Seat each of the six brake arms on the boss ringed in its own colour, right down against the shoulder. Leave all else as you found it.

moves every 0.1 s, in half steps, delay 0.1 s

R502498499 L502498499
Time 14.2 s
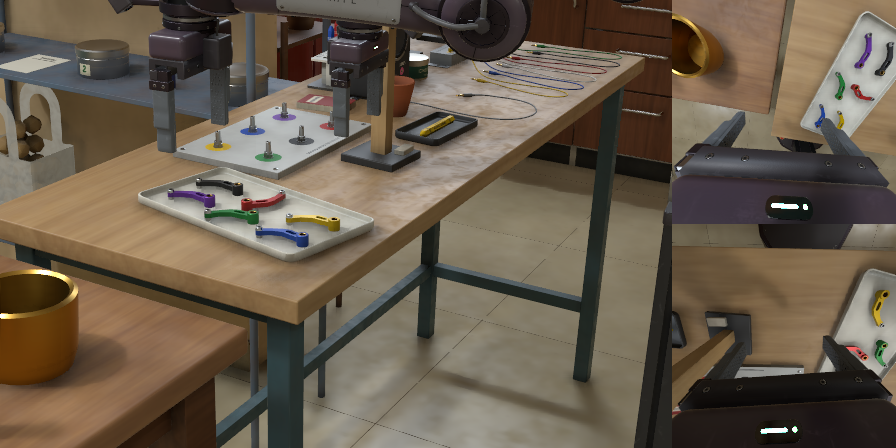C522 R512615643500600500459500409110e600552624 L462595565500600500541500591110e542550536

B500500502
B500499508
R502500501 B500497517
B500495525
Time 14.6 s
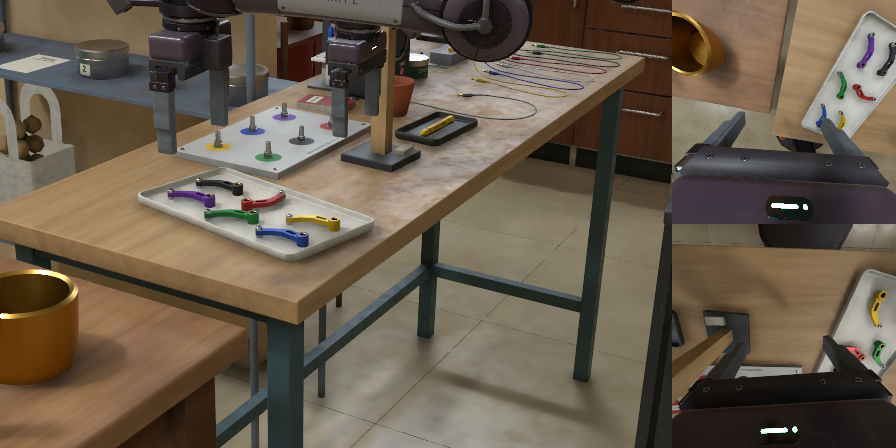C522 R511615642500600500460500408110e600552624 L462595563500600500539500592110e543550535

B500494533
B501493540
B501492547
B501491554
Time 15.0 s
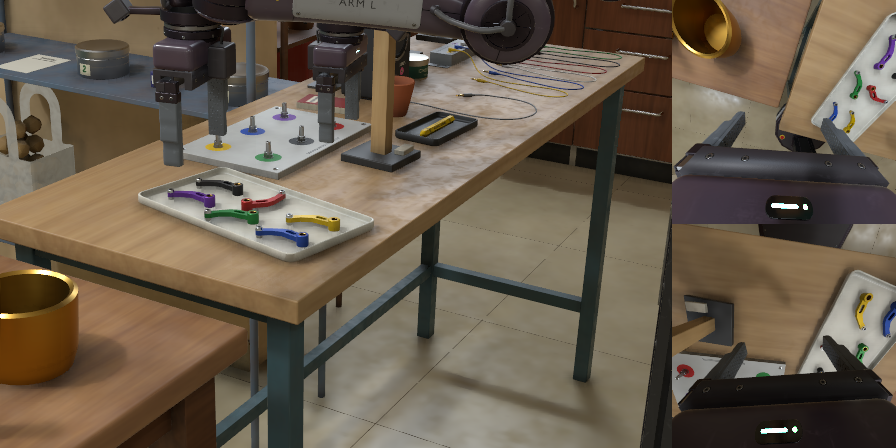C522 R504615636500600500471500404110e595552627 L464595551500600500529500596110e547550533

B500490560
B501489565
B501488570
B501488574
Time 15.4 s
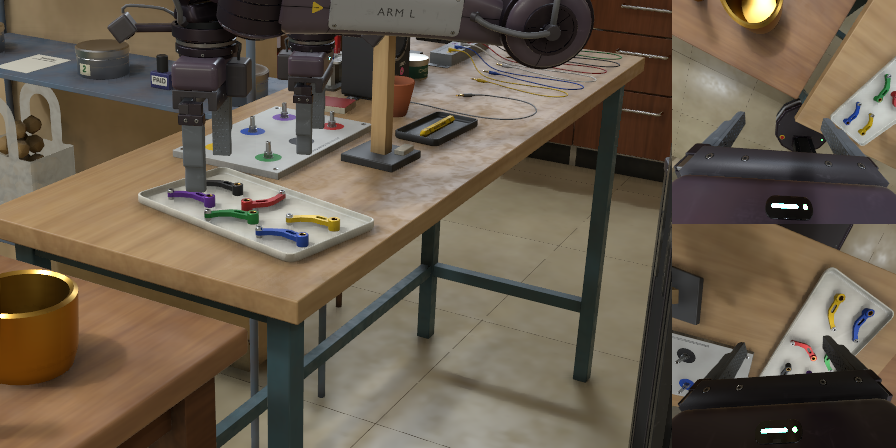C522 R494615622500600500490500401110e585552631 L471595531500600500510500599110e555550530

B501487576
B501487578
B501487580
B501486581
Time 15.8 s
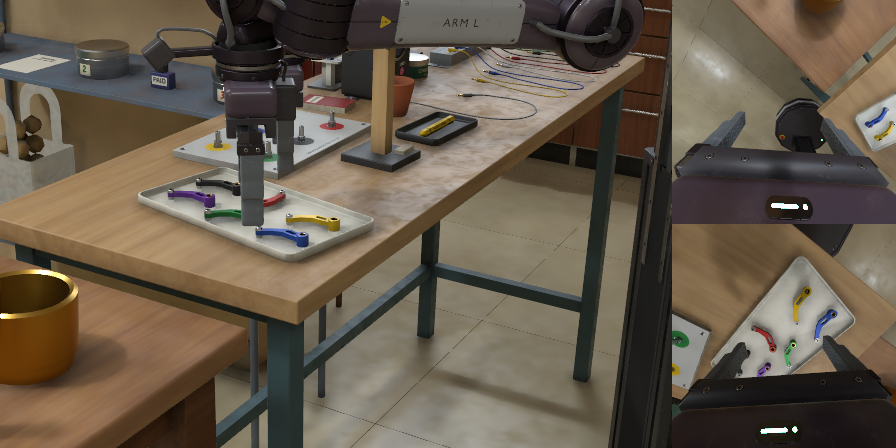C522 R485615603500600500513500401110e572552633 L484595509500600500486500599110e566550528

B502486580
B502487579
B501487577
B501487574
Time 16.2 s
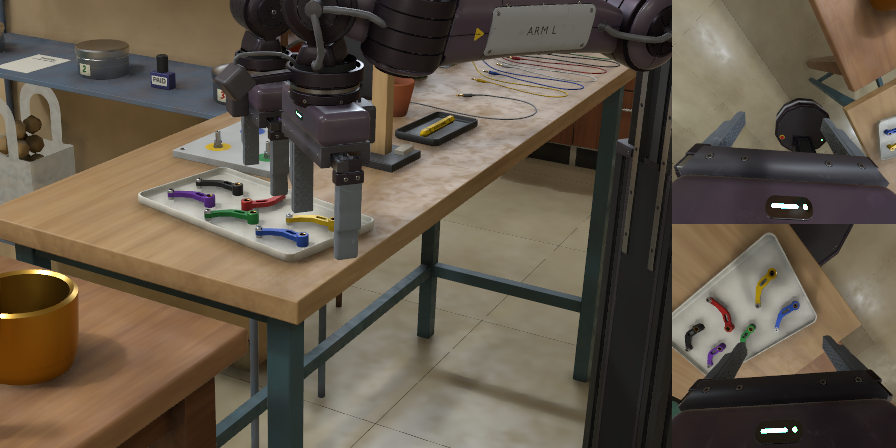C522 R481615581500600500537500407110e558552631 L503595490500600500462500593110e578550528

B501488570
B501489566
B500490560
B500491555
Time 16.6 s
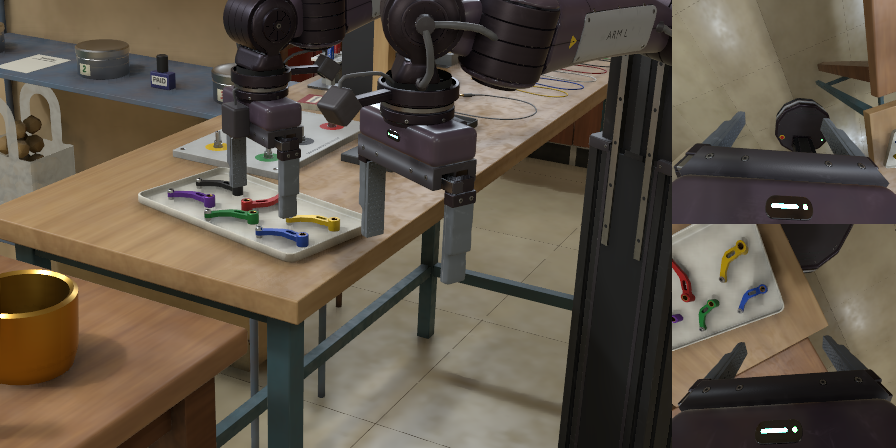C522 R482615562500600500556500417110e546552628 L523595478500600500444500583110e588550531

B501492549
B501493541
B500494534
B500496526
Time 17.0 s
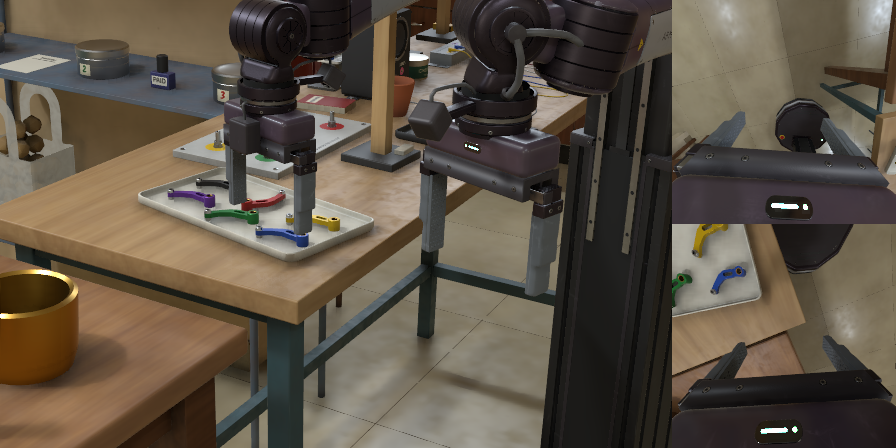C522 R485615550500600500568500426110e538552623 L537595472500600500432500574110e595550535

L501498502 B500497518
B500498510
hold
hold
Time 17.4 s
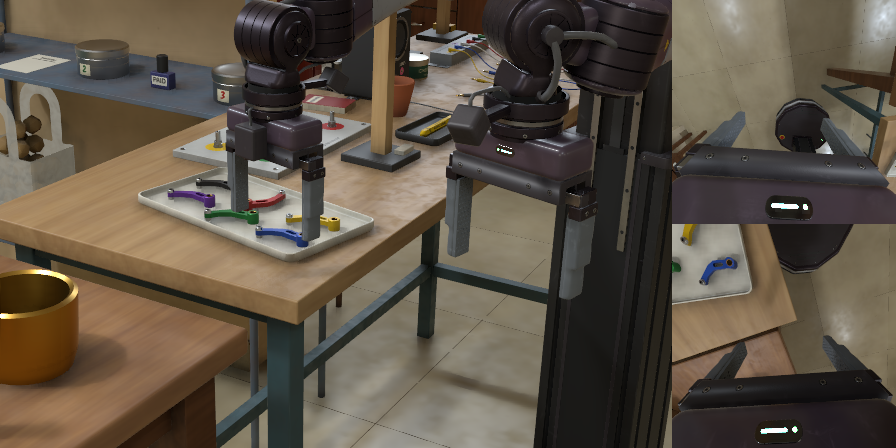C522 R486615546500600500571500430110e535552621 L542595471500600500429500570110e597550536

hold
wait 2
R499496498499498502500
R488488486497492510500
R476478468493482517500
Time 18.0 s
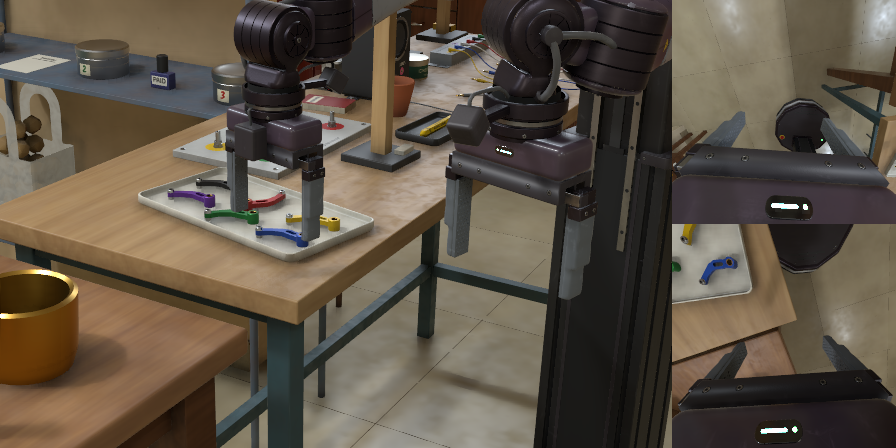C522 R486615545500600500571500430110e535552621 L542595471500600500429500570110e597550536

R468466448489470524500
R466456433486460531500e441496509
R473450425483452537500e425490513
R488450423483444537500e418484515
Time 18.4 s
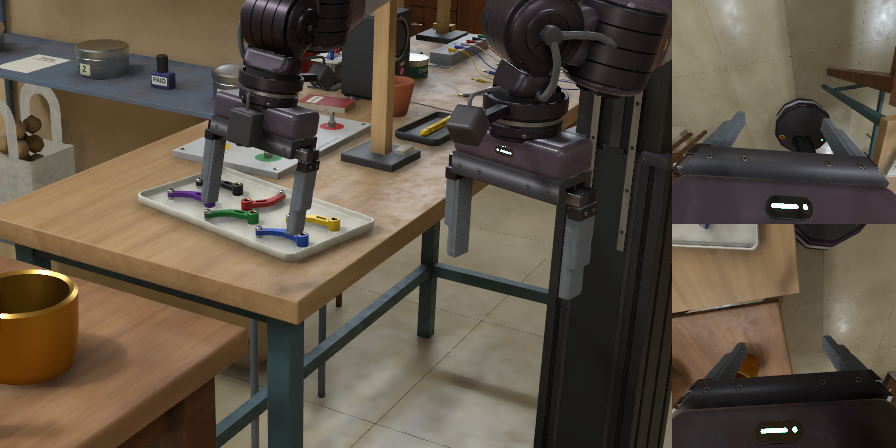C522 R479608534482598491584510447110e525551623 L542596471500600500429500570110e597550536

R509456430483436535500e412476515
R528470448487430529500e408468520
R545492476495426524500e408458522
R555516513504428516500e411450525
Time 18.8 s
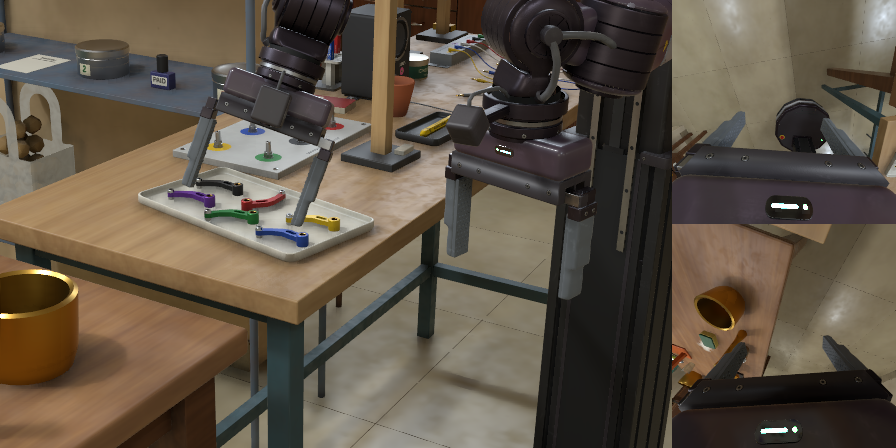C522 R480599519467589468595530488110e506546627 L542595471500600500429500570110e597550536

R555540554512432508500e416442529
R547556594523438501500e424438531
R536560628531446495500e434436532
R525558652536458490500e444436533
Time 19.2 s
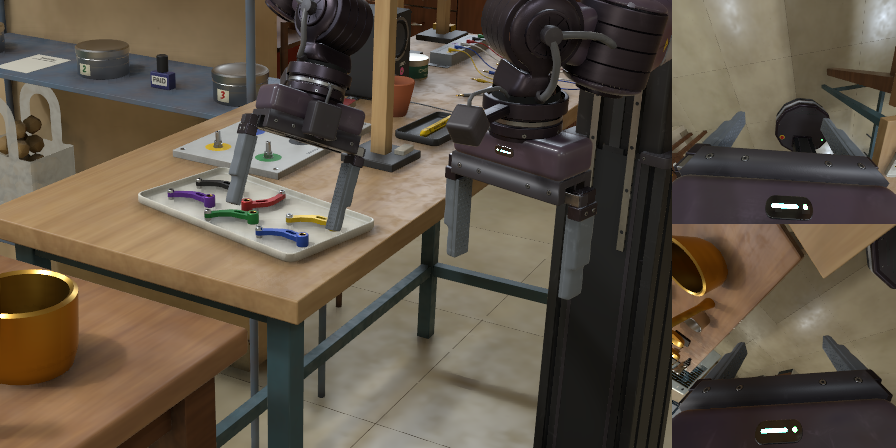C522 R491607529479590462585536539110e487533634 L542595471500600500429500570110e597550536

R514548661539468489500e455440530
R504536658537478488500e465446527
R501522640535486488500e472454523
R500512615528490490500e483466516
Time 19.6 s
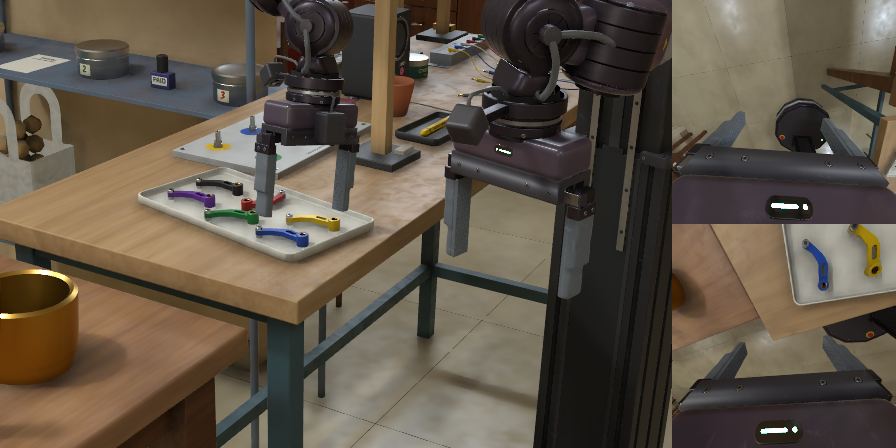C522 R494617563494599484573515566110e477520642 L542595471500600500429500570110e597550536

R501506580521494494500e489478509
R504502543512498495500
R502498515
R501498502502500501500
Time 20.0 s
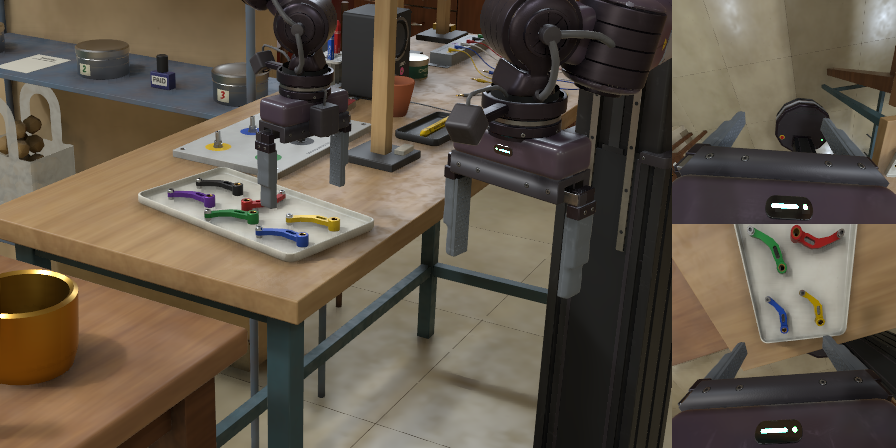C522 R494619581500600499570500571110e474514646 L542595471500600500429500570110e597550536

hold
hold
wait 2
R506498502
hold
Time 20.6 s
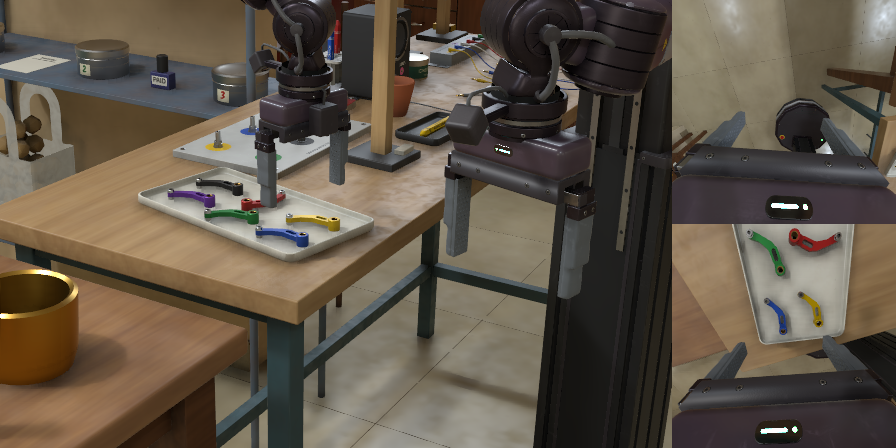C522 R494619581500600500570500571110e474514645 L542595471500600500429500570110e597550536

hold
hold
R502508499500500500460
R501516498500500500460
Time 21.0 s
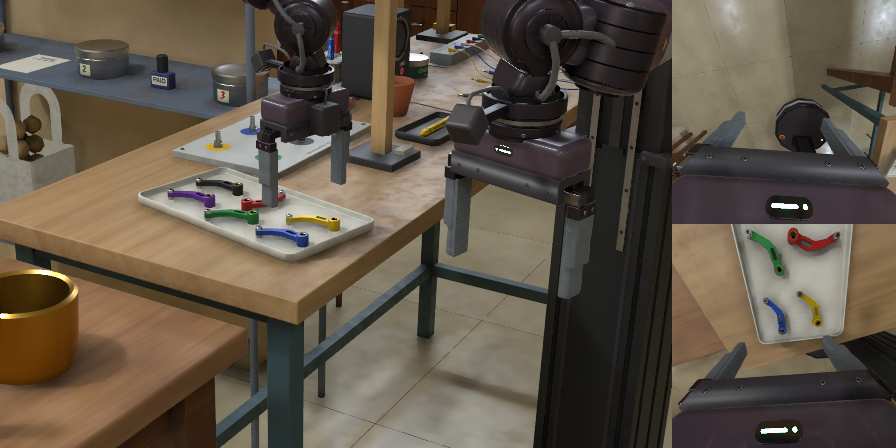C522 R494619582500600500570500571110e474514645 L542595471500600500429500570110e597550536

R500522500500500500460
R499524502500500500460
R500522500500500500460
R501520498498498501460
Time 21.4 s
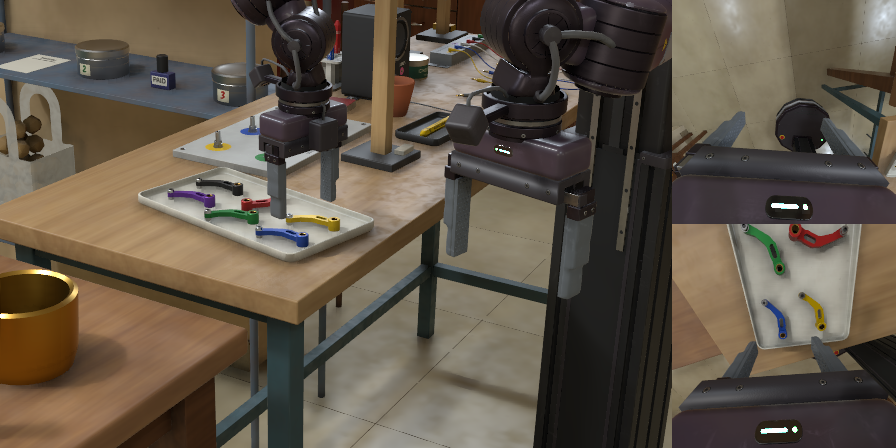C522 R494625582500600500570499571070e475516644 L542595471500600500429500570110e597550536

R500520500499498502463
R502518501
R502512501500500500500
R502508501
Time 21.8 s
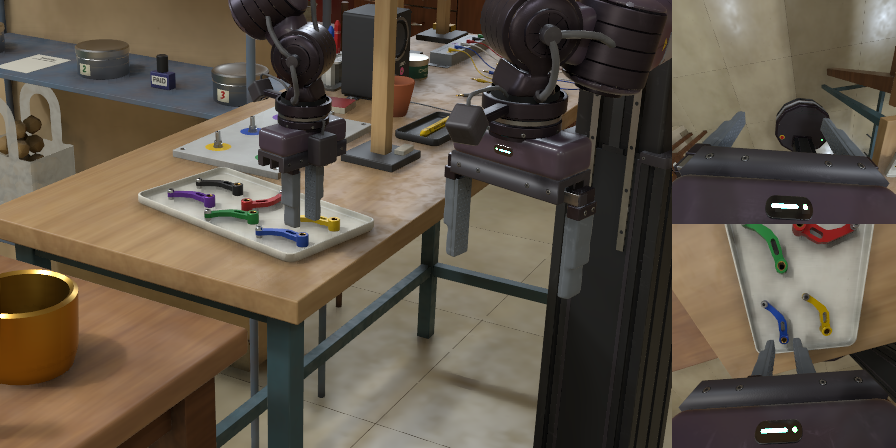C522 R494629581500600500570500572026e476518643 L542595471500600500429500570110e597550536

hold
R502500501
hold
hold
R502510501
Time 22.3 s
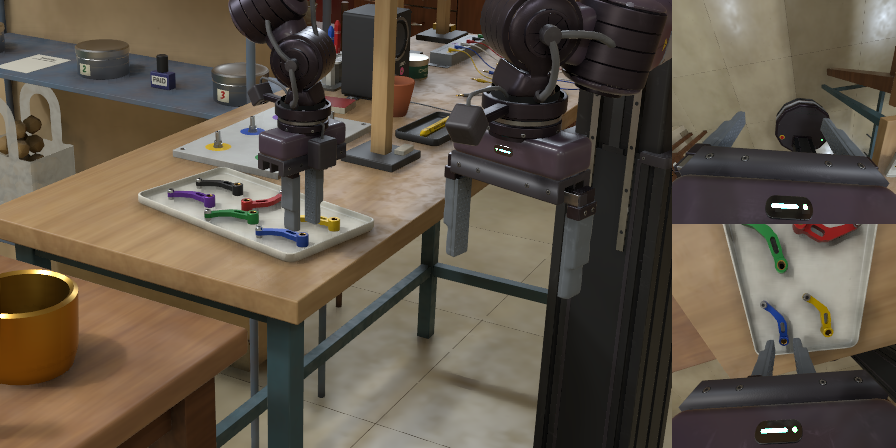C522 R493630581500600500570500572026e476518643 L542595471500600500429500570110e597550536

R502520501
R502522499
R502520499
R504514501
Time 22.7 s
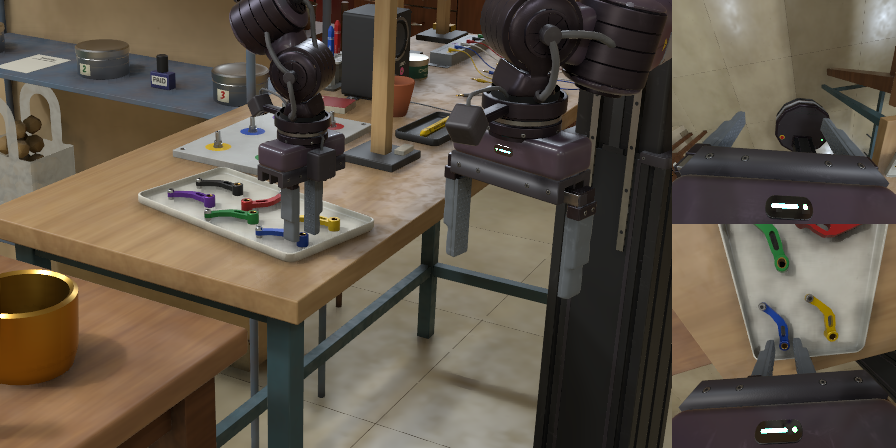C522 R493634581500600500570500572026e477520642 L542595471500600500429500570110e597550536

R502508501
R502504501
hold
hold
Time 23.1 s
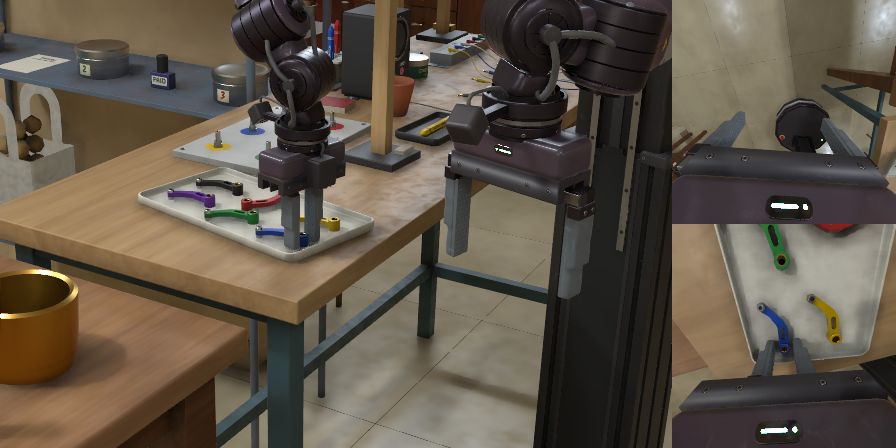C522 R493636581500600500570500572026e477521641 L542595471500600500429500570110e597550536

R504498501500500500474
hold
hold
hold
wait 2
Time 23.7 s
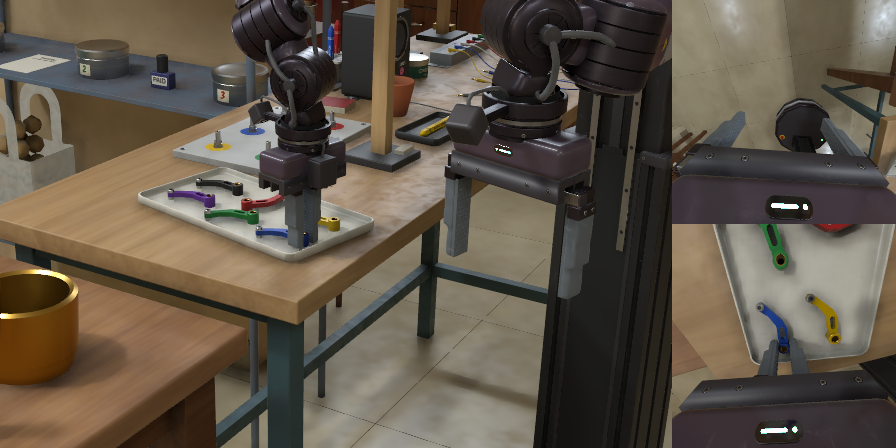C522 R494636581500600500570500572015e477521641 L542595471500600500429500570110e597550536

hold
hold
R502480501
R501462504
R495454524
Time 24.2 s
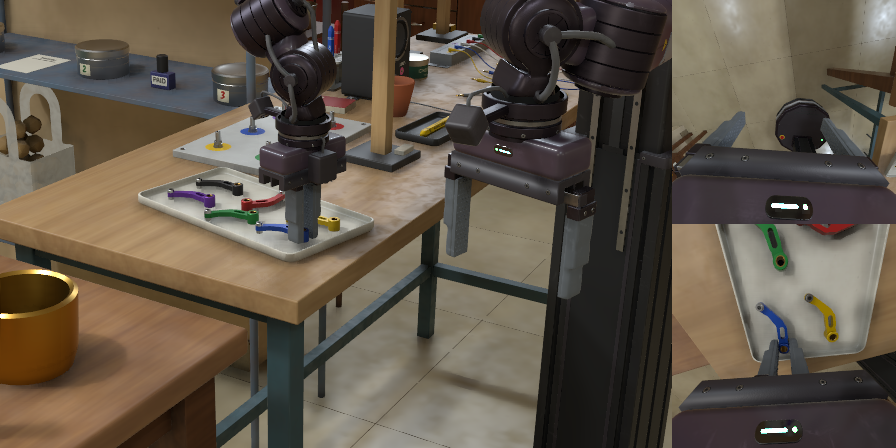C522 R494633581500600500569500572015e477520642 L542595471500600500429500570110e597550536

R492454546
R488462574
R483472595
R481478603
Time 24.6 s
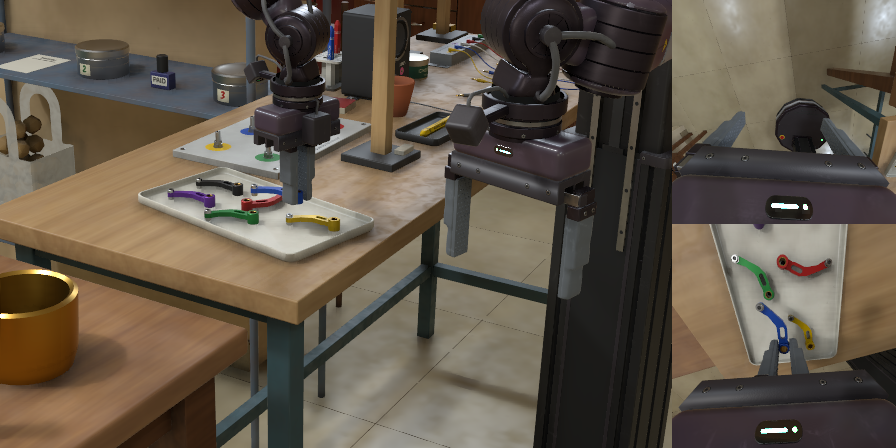C522 R491625594500600500570500572015e475511652 L542595471500600500429500570110e597550536

R479482602
R479486602
R481490603
R481492603
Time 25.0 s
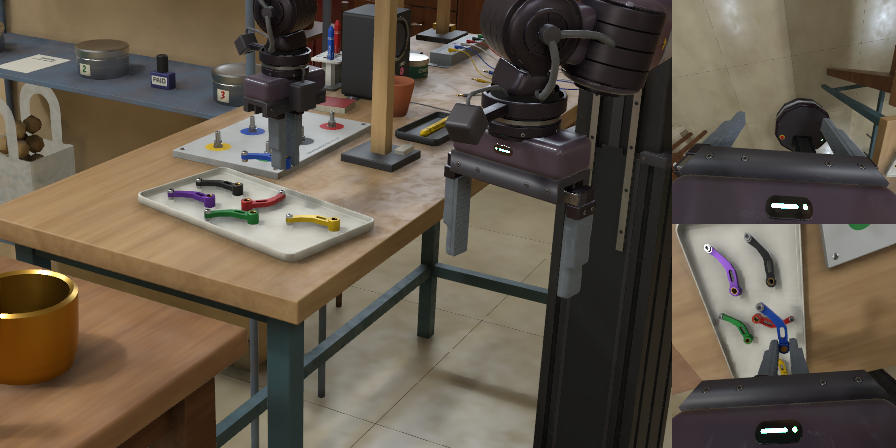C522 R486621617500600500570500572015e477495665 L542595471500600500429500570110e597550536

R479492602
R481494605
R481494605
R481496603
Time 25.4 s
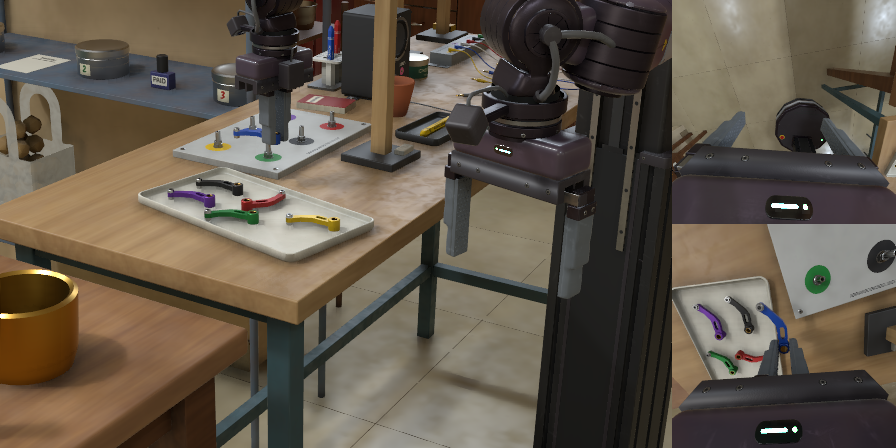C522 R482620640500600500569500572015e480482672 L542595471500600500429500570110e597550536

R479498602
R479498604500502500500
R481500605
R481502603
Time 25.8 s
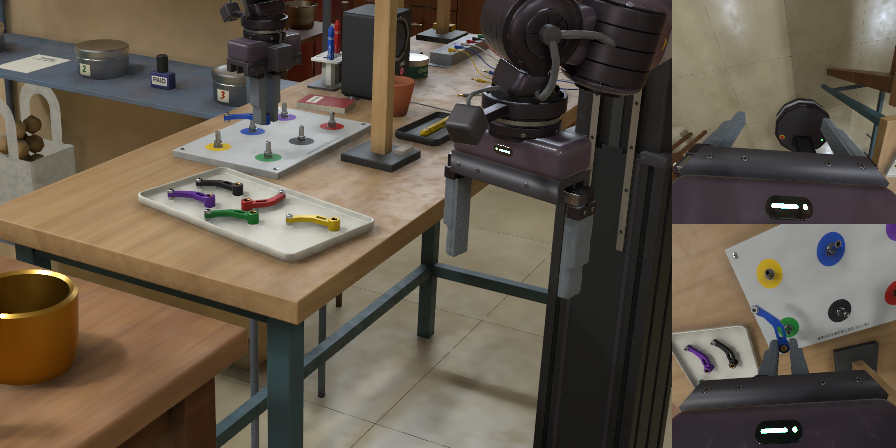C522 R477620663501600500570500571015e481476674 L542595471500600500429500570110e597550536

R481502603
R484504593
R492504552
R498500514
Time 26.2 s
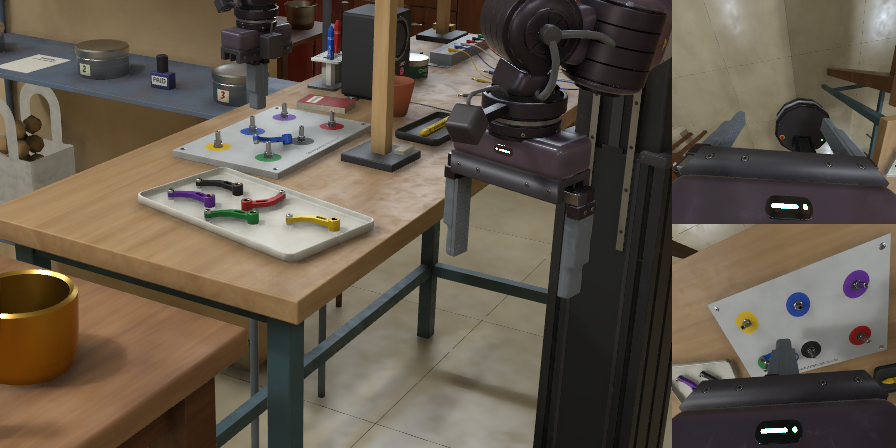C522 R473621685501600500570500571000e481476674 L542595471500600500429500570110e597550536

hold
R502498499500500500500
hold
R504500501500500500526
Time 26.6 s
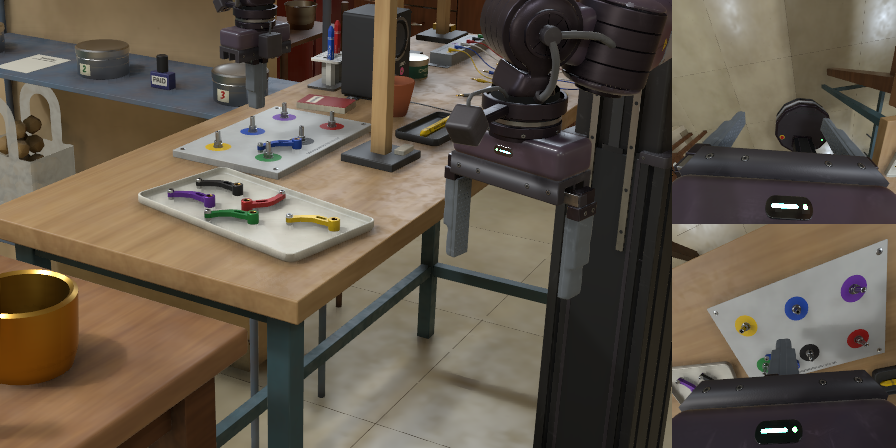C522 R472621685501600499570500571000e481477674 L542595471500600500429500570110e597550536

R512500495500490500500
R522500488499476502500
R532500483499464502500
R542500477500454500500
